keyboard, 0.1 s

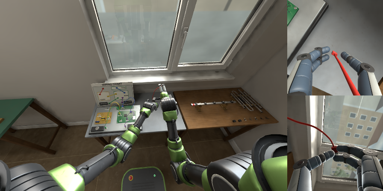R 135 499 540, -8 0 100, -25 -97 -2, 0, tips 0 -10 129, 12 12 131, -12 2 128. L 82 816 536, -7 95 30, 82 -11 56, 28, tips 0 23 145, 12 -21 147, -12 -22 146. Base. Camera 1668, 0 74 67, 100 0 0

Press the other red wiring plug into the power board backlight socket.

L> x6 thumb 0 -1 -1
